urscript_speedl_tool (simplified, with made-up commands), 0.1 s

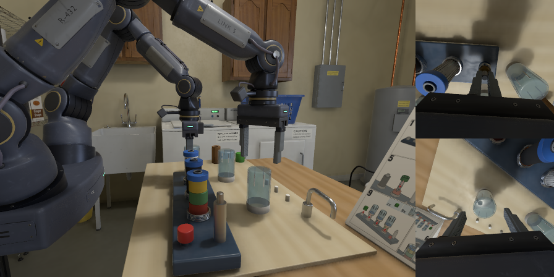R 127 130 513, 0 100 0, -73 0 68, 78. L -60 182 692, -1 100 0, -13 0 99, 12. Base. Camera 280, 0 17 99, 100 0 0

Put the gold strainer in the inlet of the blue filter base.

right: speedl(in_tool([0.000, 0.000, 0.000, 0.00, 0.00, 0.00]), a=5)
right: rq_move(74)
left: speedl(in_tool([0.001, 0.003, 0.041, 0.00, 0.00, 0.00]), a=5)
left: rq_move(255)
set_base([0.000, 0.000, 0.00])
